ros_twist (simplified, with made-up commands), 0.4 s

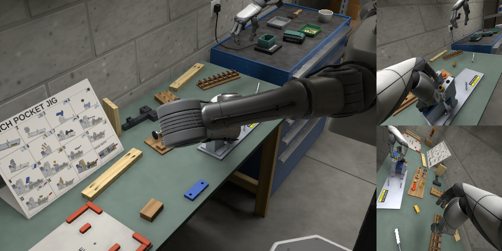R 608 -324 1122, 0 -1 -100, 57 82 0, 51, tips 13 17 134, 25 85 136, 7 85 135, -11 44 71. L 472 54 997, -3 -42 -91, -85 49 -20, 15, tips 15 -29 134, 17 -73 135, 7 -48 76, -11 -43 70. Base. Camera -49 1101 1806, 45 -67 -59, -83 -55 0

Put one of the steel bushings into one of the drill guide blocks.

right_twist: {linear: {x: 0.000, y: 0.000, z: 0.000}, angular: {x: 0.00, y: 0.00, z: 0.00}}
right_gripper: {position: 0.051}
right_thumb: {thumb_x: 0.000, thumb_y: 0.000, thumb_z: 0.000}
right_index: {index_x: 0.000, index_y: 0.000, index_z: 0.000}
right_middle: {middle_x: 0.000, middle_y: 0.000, middle_z: 0.000}
right_ring: {ring_x: 0.000, ring_y: 0.000, ring_z: 0.000}
left_twist: {linear: {x: 0.011, y: 0.022, z: 0.048}, angular: {x: 0.01, y: -0.02, z: -0.02}}
left_gripper: {position: 0.014}
left_thumb: {thumb_x: 0.000, thumb_y: 0.000, thumb_z: 0.000}
left_index: {index_x: 0.000, index_y: 0.000, index_z: 0.000}
left_middle: {middle_x: 0.000, middle_y: 0.002, middle_z: 0.004}
left_ring: {ring_x: 0.000, ring_y: 0.000, ring_z: 0.000}
cmd_vel: {linear: {x: 0.000, y: 0.000}, angular: {z: 0.000}}
